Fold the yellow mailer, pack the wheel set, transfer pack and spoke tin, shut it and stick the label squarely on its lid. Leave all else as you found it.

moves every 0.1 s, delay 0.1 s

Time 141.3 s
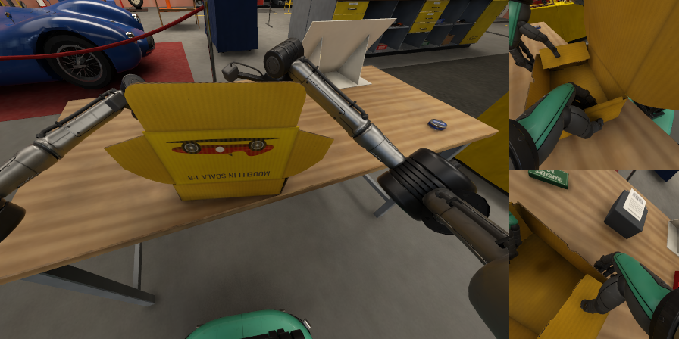C549 R507584353502594465477534591065t515507624i521587626m504587625r487587622l473587610e572559296 L458591325500585447400496494018t517469623i521437624m504434623r488433621l472433609e409555274 E491535

Lt499494499i500500501m500499501r500501500
L500505496494498497500
L500500494494495494500t499493498i500501499
Rt500501501 L498498494494493493500t500490498i500504499m500502500l501502500
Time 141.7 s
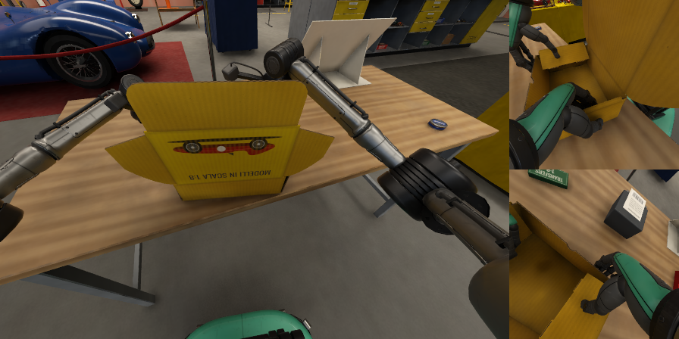C549 R507584353502594465477534591065t515507624i521587626m504587625r487587622l473587610e572559296 L458591324503584447400498492021t516470624i521436625m504433624r488433621l472435609e408555273 E491535

L495499496496494493500l501501500
L493500498497495494500t502489497i500503500
Rt497500500 L493501499497496495500t503488497
Rt496500500 L494504499i500504499m500502500
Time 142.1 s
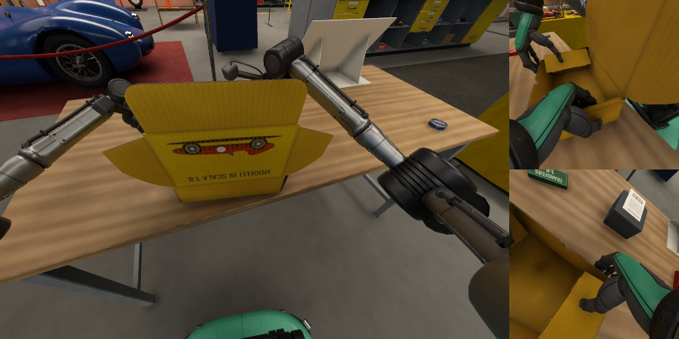C549 R507584353502594465477534591064t518507625i521587626m504587625r487587622l473587610e572559296 L457590323513583446401507487019t515469624i521437625m504434625r488433621l472435610e404557269 E491535

Rt495500500 L496507500497498500500m500503500l500502500e499499499
L497510500497499501500t503490497
Rt494500500 L497511500496499502500i500505499r500501500
Rt495500499 L498513500495500503500l500502500
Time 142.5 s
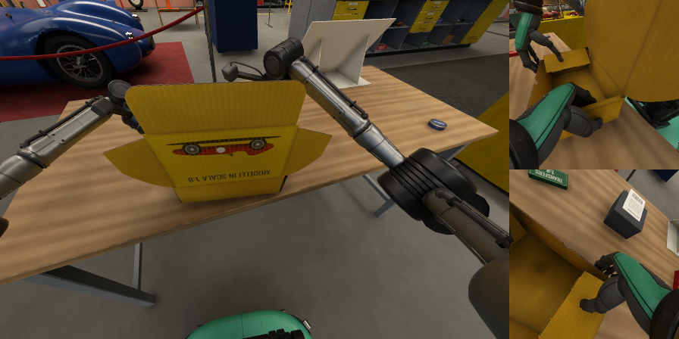C549 R507584353502594465477534591065t516507625i521587626m504587625r487587622l473587610e572559296 L457591323510584447401505488016t517467624i521438625m504436625r488434621l472436610e405556270 E491535

Rt495499499 L499514500495500503500t499491497l501502500
L499515500494501503500t499491498r500501500
L500515500493501503500l501501500
L500516500493501503500i499504499
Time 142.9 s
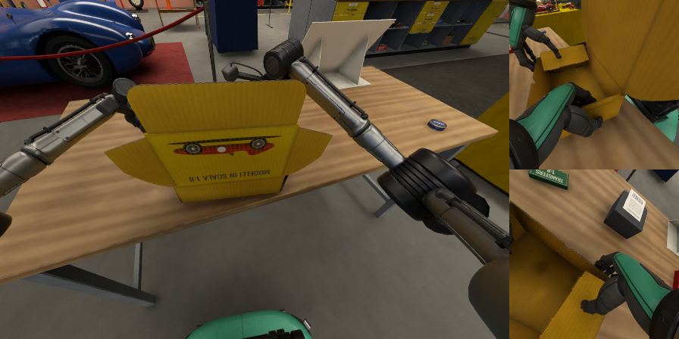C549 R507584353502594465478534591066t514506624i521587626m504587625r487587622l473587610e572559297 L457591324505585448400500490013t518466623i522438625m504436625r488435621l473438610e405556271 E491535

L500516499492501503500m500501500r500501500l500501500
Ri500499500 L501516499
Lt498492498i500504499m500501500l500501500
Lr500501500
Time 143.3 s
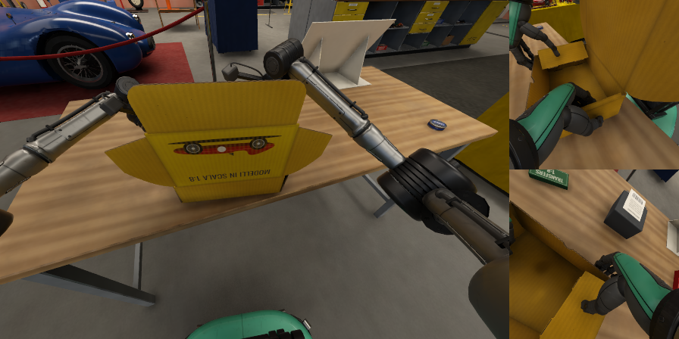C549 R507584353502594465478534591066t514506624i521587626m504587625r487587622l473587610e572559297 L457592324502586449400497491012t519465624i521440624m504437625r488436621l473439610e406555272 E491535

Rt498501500
Ri500498499
L500516499491501500500r500501500
L500516499491501501500
L501517498491501502500
Rt498501501i500498501 L501517498491502502500r500501500
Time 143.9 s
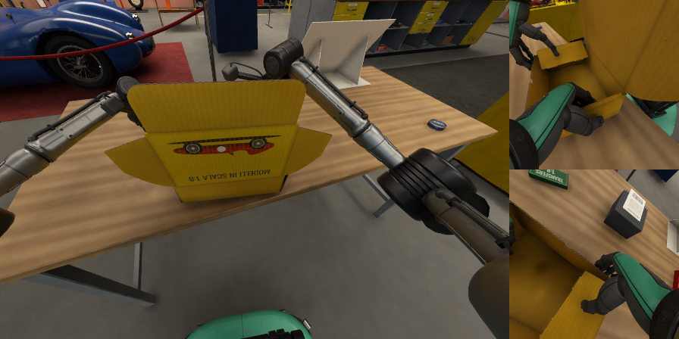C549 R507584353502594465478534591066t514507624i521587625m504587625r487587622l473587610e572559297 L457592324501586449400496492012t519466624i521440624m504438625r488437621l473440610e406555272 E491535

hold
L500516498490500501500
hold
L500516498491500500500r500501500
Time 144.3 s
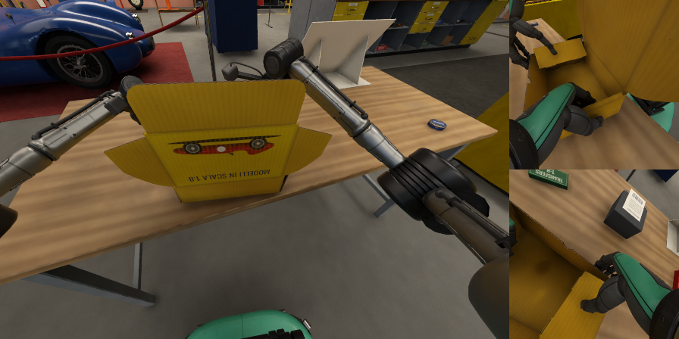C549 R507584353502594465477534591065t515507625i521587625m504587625r487587622l473587610e572559297 L457593324498586449400493494012t519466624i521441624m504438625r488438621l473440610e407554273 E491535

Rt498500499
hold
hold
hold
L500516498
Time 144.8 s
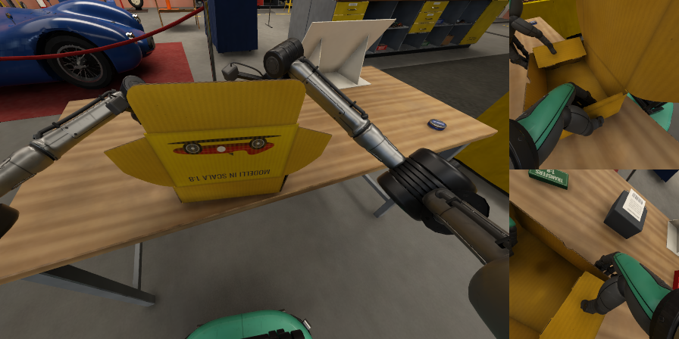C549 R507584353502594465477534591066t515506624i521587625m504587625r487587622l473587610e572559297 L457593324497586449400493494012t519466624i521441624m504438625r488439621l473440610e407554273 E491535

L500517498t497492498
L500518498
L499518498t497492497i500501500
L499518497
hold
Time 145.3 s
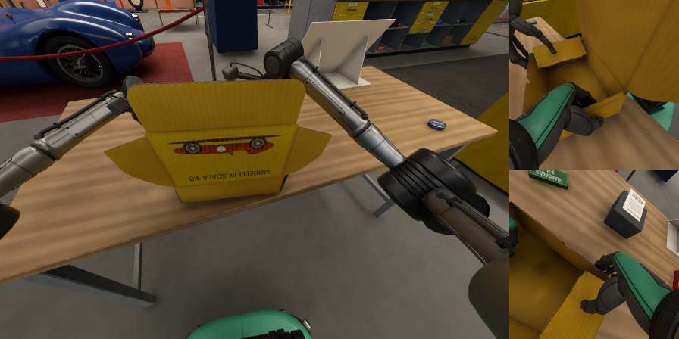C549 R507584353502594466477534591065t515507624i521587625m504587625r487587622l473587610e572559297 L457593325496586449400493494012t519467624i521442624m504438625r488439621l473440610e408554273 E491535

Rt499501500
hold
hold
L498515497t497487496i499503499m500501499r500501500
L498513497490498498500t499475490i499509496m500505498r500502499l500501499
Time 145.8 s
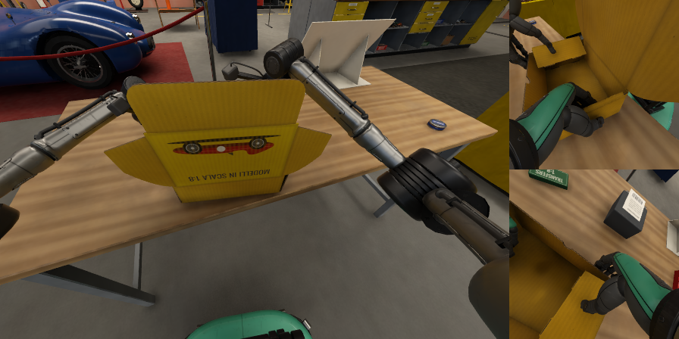C549 R507584353502594465477534591065t515507624i521587625m504587625r487587622l473587610e572559297 L457593325496586450400492495013t519467624i521442624m504438625r488439621l472440610e407554273 E491535

L498512497t501463481i499516493m501508496r500504499
L498511498490498497500t502463480r500504499
L498510498t502464480i500514494m500505498l501501500
L499509498491496497500t502464481r500502499
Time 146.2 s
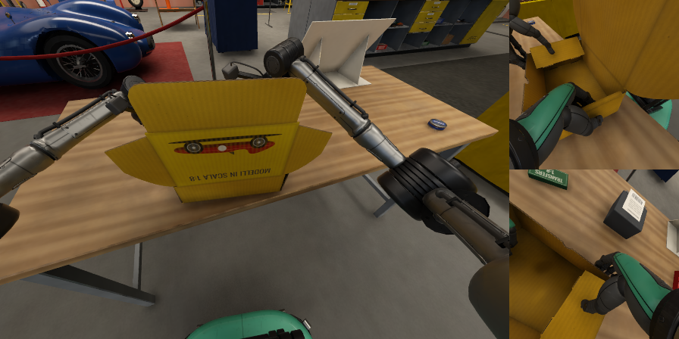C549 R507584353502594466477534591066t515507624i521588625m504588625r487587622l473587610e572559296 L457593324496586449400493496004t518463623i520445623m505445621r488443620l471441609e407554273 E491535

Ri499497500m500499500 L499509498491496497500r500502500
hold
Ri499496500m499499500 Ll501501500
Lr500502500
Rt500500501i500496500m500498500
Rm500498500
Ri500496500 Lt502467483i498513494m500502500l501499500
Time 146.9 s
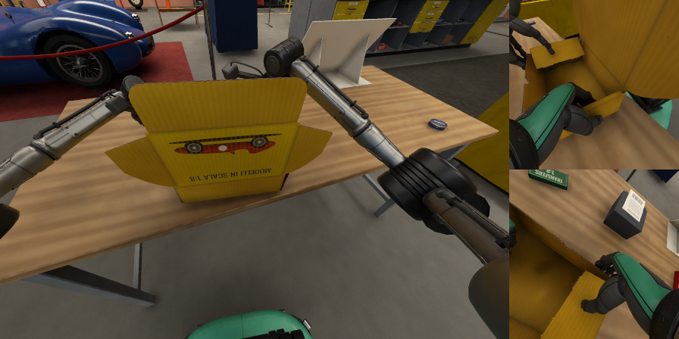C549 R507584353502594466477534591066t515507625i521587625m504587625r487587622l473588610e572559296 L457593324496586449400493496004t518463623i522445623m504445622r488446620l472443609e407554273 E491535

Lt501474488i498509496m500500501r500499500
L498510498t499481492i499505498m500498501
Rt499500499 L498512498t499485495i500503499m500497501
Ri500495500 L498514498t499488496i500502499m500497501
L498516498t499490497i500501500m500497501r500499501l501499500
L498518497t498491497
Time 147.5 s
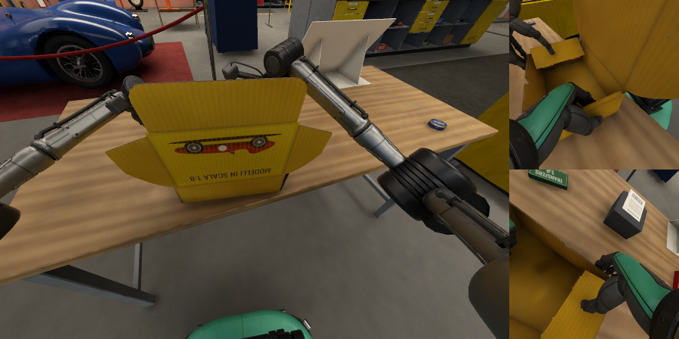C549 R507584353502594466477534591066t515507624i521588625m504587625r487587622l473588610e572559296 L457593324496586449400493495007t518465624i521444623m504442623r488445620l472442609e408554273 E491535

Ri499495500 L497518497t498492497i500499500
Ll501499500
Rt500499500i499494500 Lt497493498m500499501
Rt500499500
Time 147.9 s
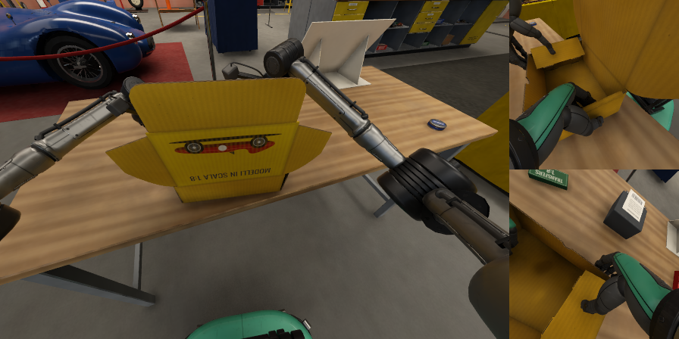C549 R507584353502594466477534591065t515507624i521587625m504587625r487587622l473588610e572559296 L457593324497586449400493495010t519466624i521443624m504440624r488444621l472442609e407555273 E491535

Rt500500501 Ll501499500
Rt500501500m501499500 Lt498495499
Rt500501500i500496500m501500500 Lt500499500l500500501
Rm500501500 Lt500500499i500499500r500499500l500499500
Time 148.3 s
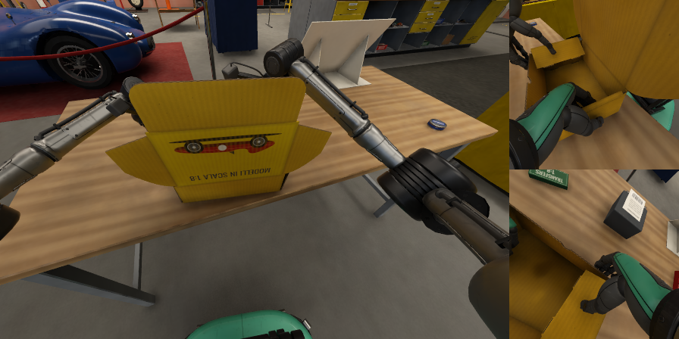C549 R507584353502594466477534591065t515506625i521586625m504586625r487587622l473588610e572559296 L457593324497586450400493495011t518467624i521443624m504439625r488444621l472441609e407555273 E491535

Ri500497500 Lt500501500i500498500m500498500r500498500
Lt500501500i500497500m500497500r500497500l501498500
Lt500502500i500497500m500497500r500497500l501497500
Rt499502500
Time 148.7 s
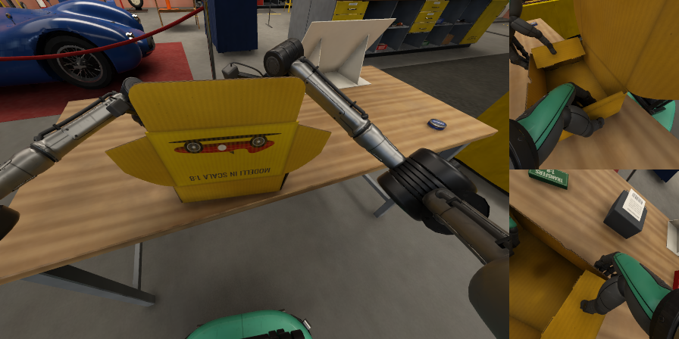C549 R507584353502594465477534591065t515506624i521586625m504587625r487587622l472588610e572559296 L457594324497586450400494494015t519469624i521440624m504437625r488442621l471440609e407555273 E491535

Ri499498500 Lr500498500
Lr500499500
L495517497
L495518497
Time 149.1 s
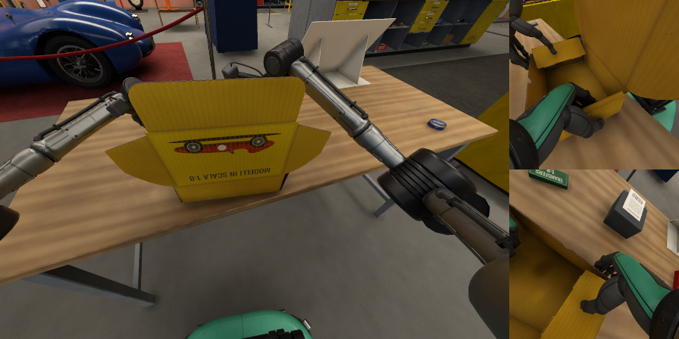C549 R507584353502594465477534591065t515506624i521586625m504587625r487587622l472588610e572559296 L457594324498587450400494494019t519470624i521438624m504436625r488439621l471438609e407555273 E491535

L495518496r500501500
Rt499503500i500498501 L495518496
hold
Ri500498500
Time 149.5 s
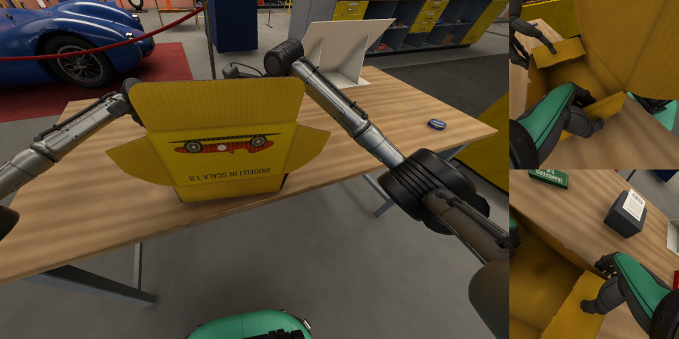C549 R507584353502594465477534591066t515506624i521586625m504587625r487587622l472588610e572559296 L457594325497587451400494494019t519471624i521438624m504436625r488439622l471438609e407555273 E491535

hold
L495520496
Ri500499500 L495521496
Li500501500
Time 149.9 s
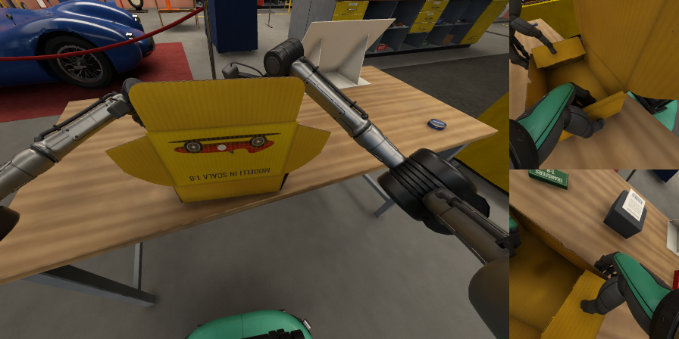C549 R507584353502594466477534591065t515506624i521587625m504587625r487587622l472588610e572559297 L457594325497587451400494494019t519471624i521438624m504436625r488439622l471438609e407555273 E491535

hold
hold
L494517496488497497500t496500500i500499501m500503500r500504500l502503500
Rt499503500 L495515496i500500501m500504500r500505500l502504500
L494512496488497496500i500501501m500504500r500499500
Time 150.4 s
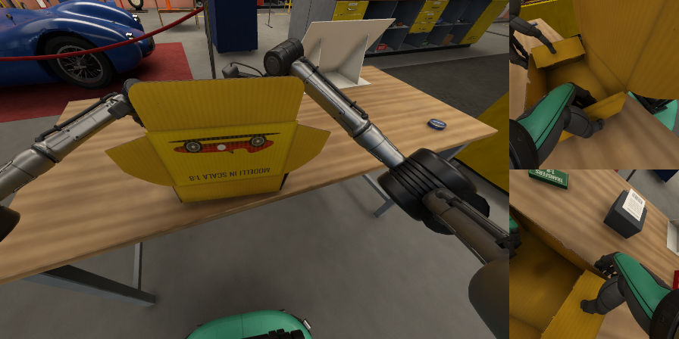C549 R507584353502594465477534591066t515506624i521587625m504587625r487587622l472588610e572559296 L457594325497587451400494494019t517471624i521438624m504437625r487441622l471439609e407555273 E491535

Rt498504500 L494509496489496496500i500503501m500504500r500499499l501504500
L494508496490496496500i500503500m500502500
L494508497490496495500i500505500m500499500l501504500
L494507497t501492498i500504499m500502499l501500500
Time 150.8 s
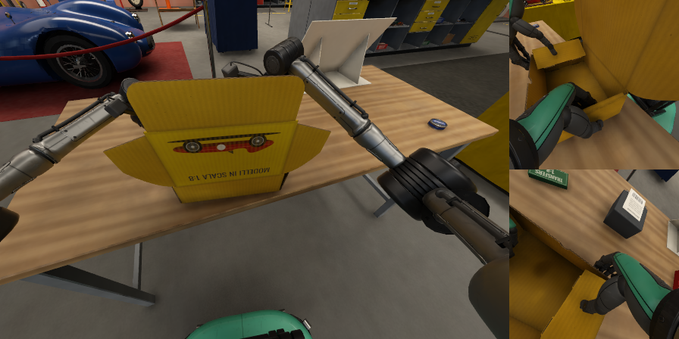C549 R507584353502594465477534591066t516506624i521586626m504587625r487587622l472588610e572559296 L457593324500586448400496493017t515472624i521440626m504440625r487440621l471444609e407555272 E491535

L495508498492496497500t503476492i499511495m501506497r500502499
L495508498493496497500t505463484i499518492m501510496r501504499
Rt496504500 Lt506459480i499520490m501510495
Li499520491m500510496r500503499l501500500
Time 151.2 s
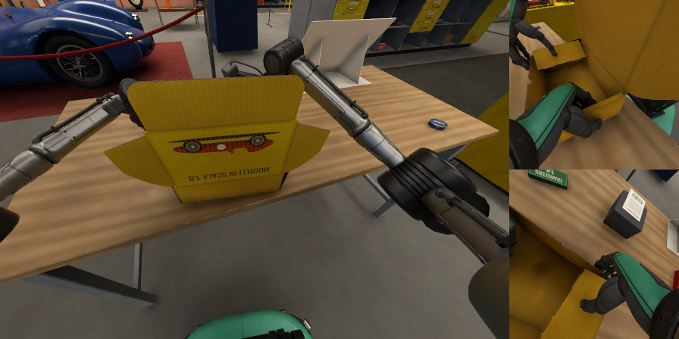C549 R507584353502594465477534591065t516507624i521587625m504587625r487587622l472588610e572559296 L457593323501585448400497494010t515468624i522443625m505443624r488443620l471444609e407556272 E491535

Li497520491l501501500
Rm500499500 Lm500509496r500502499
Rt496502500
Lr500501500
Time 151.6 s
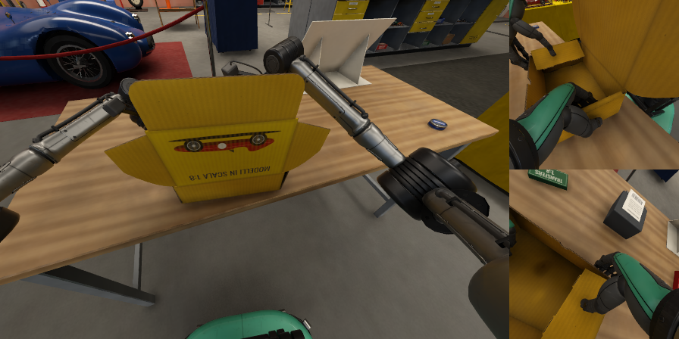C549 R507584353502594465477534591065t516508624i521588625m504588625r487587622l472588610e572559296 L457593324500585448400496494005t516467623i525447624m504447623r488445619l471445609e407555272 E491535

Ri499497500m500498500 Lm500504498
Rt496501500 Lt504464482i494515492
Rt495501500 L497510498t503468486i495513494m500502499
Ri500496500 L497513498t503472488i498512494m501502499r500500501
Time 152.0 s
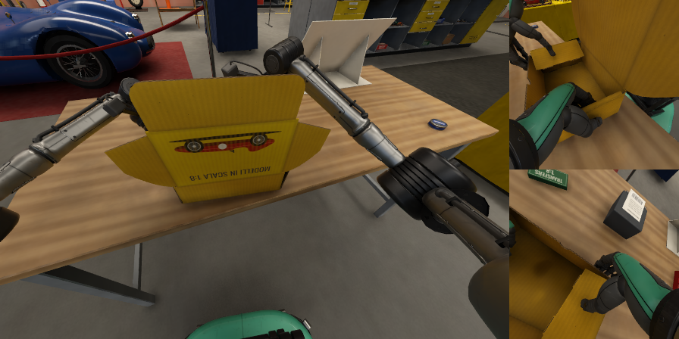C549 R507584353502594465477534591065t515508625i521588625m504588625r487587622l472588610e572559296 L457593323500585448400496495005t515466623i519446624m504447623r488446620l471445609e407555272 E491535

Rt496500500 L497515499t503474490i501510496r500499501
Rm500497500 L497516498t503475490i499509496
Rt496499500 L497518498t502476491r500501500
Ri500495500 L496519498t502477491i500508497m500501499r500501500
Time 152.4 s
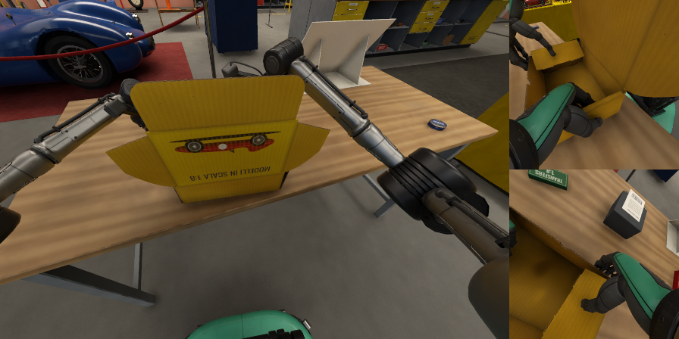C549 R507584353502594465478534591065t515508625i521588625m504588625r487587622l472588610e572559297 L457593324500586449400497494006t516467624i520447624m505447623r488445620l471445609e407556272 E491535

Li500507497
Rt497499499 Lt501478492
Ri500494499m500496499
hold
Ri500494500 Lt500480493i499506498m499500500
Rt498501500 Lt500484495i499503499m500499501
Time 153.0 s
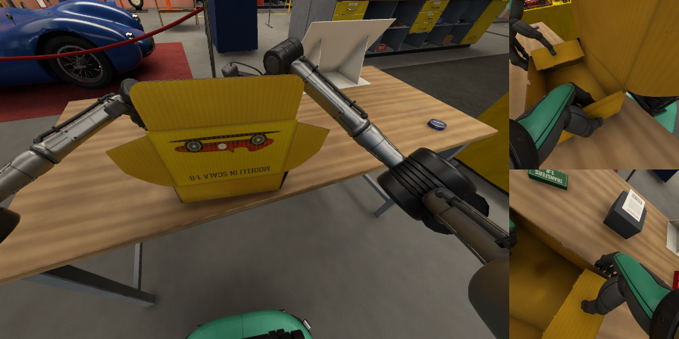C549 R507584354502594465477534591066t514506624i521588625m504587625r487587622l472588610e572559297 L457594324500586450400497494006t517468624i521447624m504447623r488446620l471445609e407556272 E491535

L496519497t500487496i500502499m500498501r500499500
Lt499489497i500501500
Rm500496500 L496519497t499490497m500498501r500499501
Ri499493500 Lt499491498i500501500r500499501
Ri499493500 Li500500499
Ri499493501 Lt498491498i500499500
Rt498502500 Lt498491498
Lm500499500
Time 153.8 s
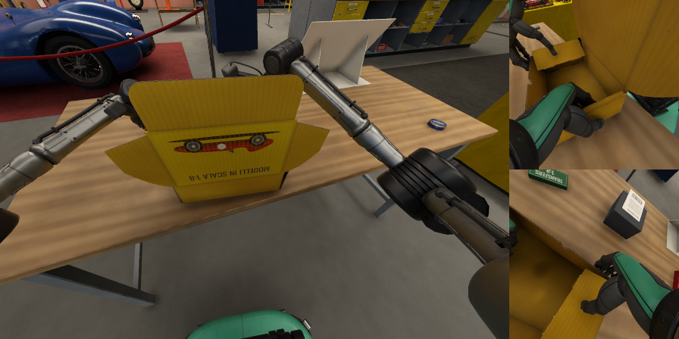C549 R506584353501594466477534591066t514506624i521587626m504587625r487587622l472588610e571559297 L457594324500587451400497494010t517470625i521446624m504444624r488444621l471445609e407556272 E491535

Lt498493498i500498500m500498500r500498500l501497501
Lt498498499i500493501m500494501r500494500l500492501
Rt499503501 Lt498501500i500490501m500491501r500491500l500490500
Lt498501500i500491501r500492500l502490500
Lt497500499
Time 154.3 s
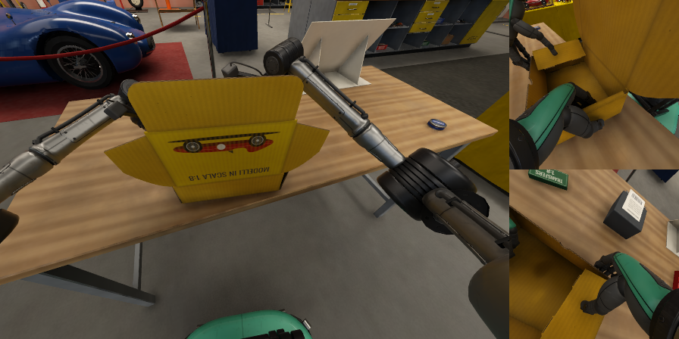C549 R506584353501594466477534591066t515505625i521586626m504586625r487587622l472588610e572559296 L457594325501587451400497493021t517473625i521438625m504437625r488437621l470437609e406556272 E491535

Rt498504500m501498500 Lt497499499
Rt498505500
Ri500495499
Rm500499500 Lt498497500
Rt498506499i500496499
L494519496
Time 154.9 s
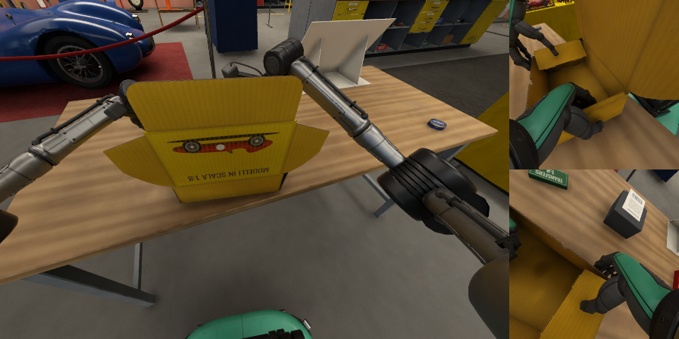C549 R507584353502594465477534591065t516506624i521586625m505586625r487587622l472588610e571559297 L458594325501587451400497493025t515474625i521434625m504434625r488434621l472432610e406556272 E491535

Rt497506499 Lt499496499
hold
Rt497505500i499496501m499499500
Lt499496499
hold
R499502502t497506500i500495500m500498500r500499500l500501500 L494518497t500497499i500501500m500502500r500501500l501502500
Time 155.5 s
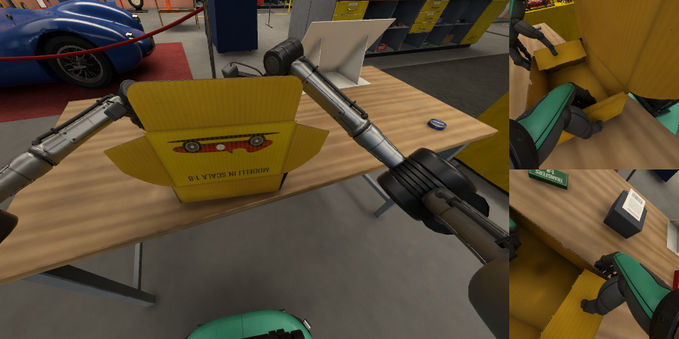C549 R507584353502594465477534591064t515507624i521586626m504586625r487587622l472588610e571559297 L458594325501587451400497493024t515473624i521434625m504434625r488434621l472432610e406556272 E491535

R500494503503497501500 L494514497t500499500i500505500m500505500r500504500l501505500
R501483503507492503500i500494500 L494509496r500504500l501505500
R504476503509489506500r500499500l500499500 L495508496t500499500i500505500m500505500r500504500l501506500e503502501
R507474503509487507500m500501500 L496509497i500505500m500505500r500504500l501506500
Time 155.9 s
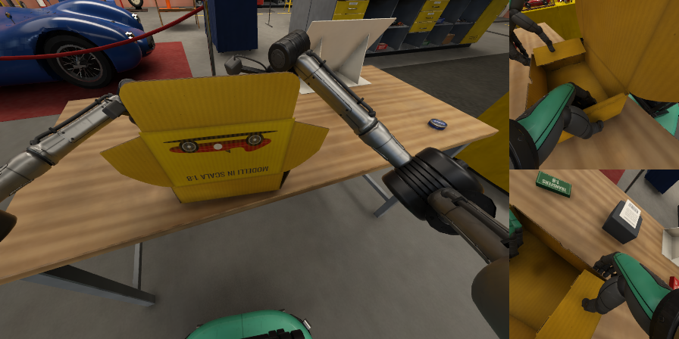C549 R507579353501596472470527591059t513510624i521584626m504585625r487587622l472589609e574559296 L457593324502586449400497492020t515473625i521439625m504439625r488438621l471438610e406556271 E491535

R510476502508486507500t500502501m500501500 Li500505500m500505500r500504500l501506500
R512478502507486507500t501500501i500498500 Li500505500m500505500r500505500l501506500
R516484503506485507500i500503500 Li500505500m500505500r500505500
R519489503506484506500t502498500i500504500 Li500506500m500505500r500505500
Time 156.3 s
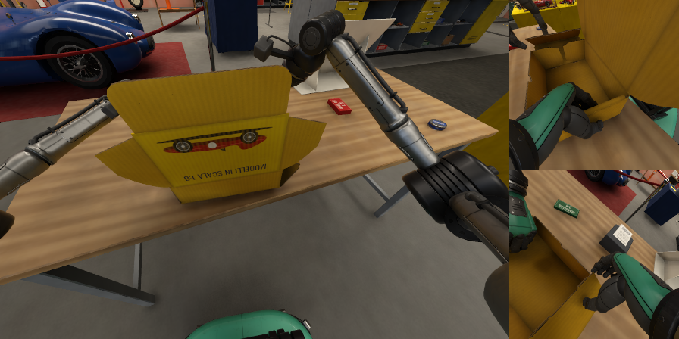C549 R512568355495599484449512585056t513512625i521581626m504585625r487586622l472588609e581558294 L457593324503585448400498491013t515473625i521445626m504445626r488443621l471446610e406555271 E491535

R522493503506484504500t502497500i500504500 Lt501493499i500502499m500500499r500506500l501502499
R524496503506484503500 Lt501486496i500504497m500501498r500505500
R525499501505484503500 Lt502478494i500507496m500502498l501501500
R525499498505484504500 Lt502478492i499509495m500505497r500504498
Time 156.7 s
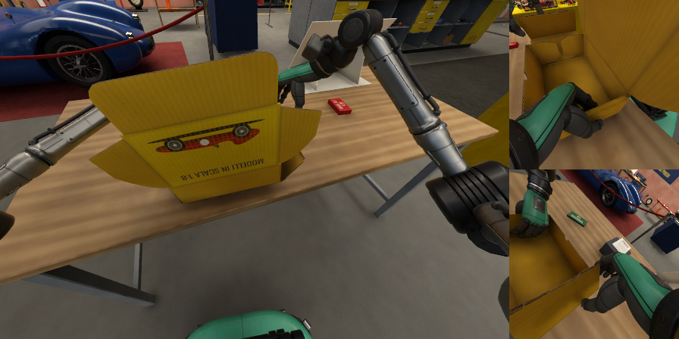C549 R522565355493599491429501571061t515509625i521585626m504585625r487586622l472588609e590558289 L457594324504585447400499491008t515470624i521448625m504447624r488448622l472448609e406556271 E491535

R524501495505484503500 Lt502477493i499510496m500506498r501505498l501501500
R522503493505483503500i501498500 Lt502476492m500505498r501504498l501502500
R522505490505483503500i501497500
R522506488506483503500i502496500
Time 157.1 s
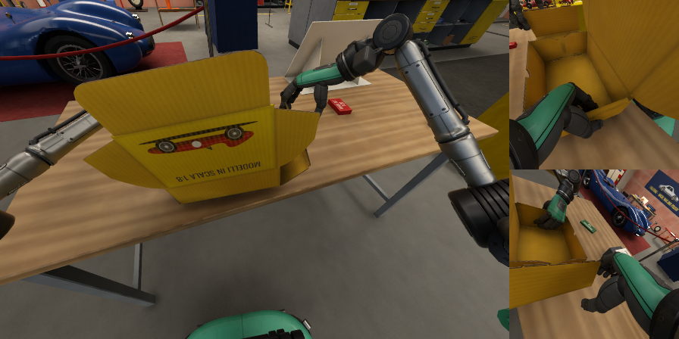C549 R532565353489599498415492551063t515509625i520588625m504585625r487586622l472588609e597560284 L457594323503585447400498492005t515471624i521452623m504450624r488450622l472450609e406556271 E491535

R520507487506483503500 Lr500503499l501500500
R519508487505483503500i502495500
R518508487506483503500
R518508487507483503500i503496501 Ll501501499
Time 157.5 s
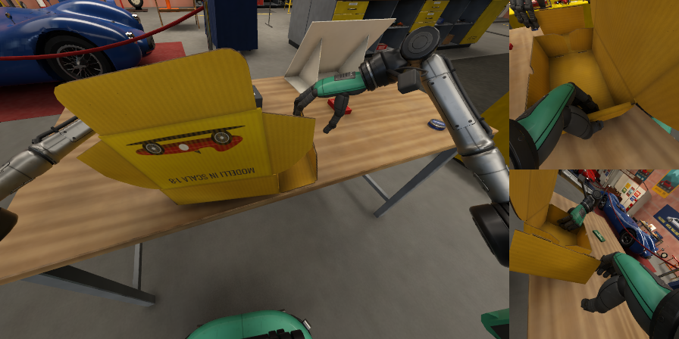C549 R542567347483598504405482526062t515509625i520585625m504585625r487586622l472588609e604562275 L457594323501585448400498496006t515474624i520454622m504451623r487449622l471450610e407555272 E491535

R517508487507483504500 Li500503498
R517508490507484504500i501500501 Lr501504498
R515508492507484504500i499502500
R514508493508484505500e506502491 L498509499
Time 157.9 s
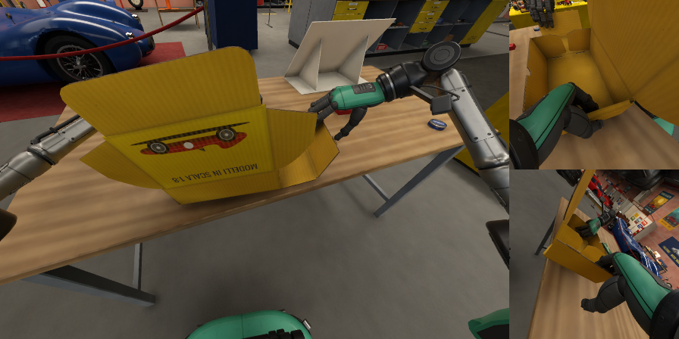C549 R548570343476597510403476503061t515509625i522584626m504586625r487586622l472588609e607564271 L457594324503585448400499493005t515471624i521452623m504450624r487448622l471450609e406556272 E491535

R515508493508485505500l501500500
R514507493507485505500
R509505496504490503500
hold
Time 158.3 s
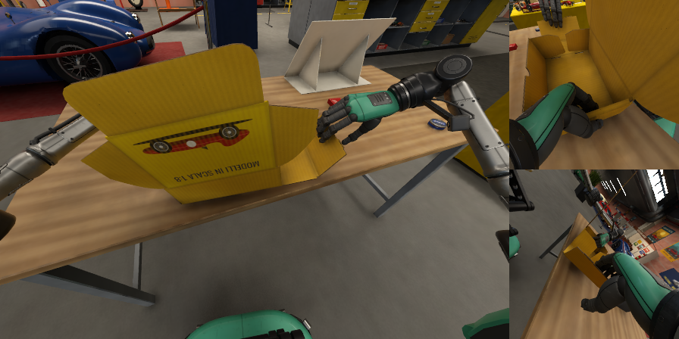C549 R554572339466593514407469479062t515509625i521586626m504586625r487586622l473588609e609565267 L457593323503585448400499492005t515470624i521452623m504449624r487448622l471449609e406556271 E491535

R499501501500499499500
hold
R499501501500500500500i499500499
L497508499
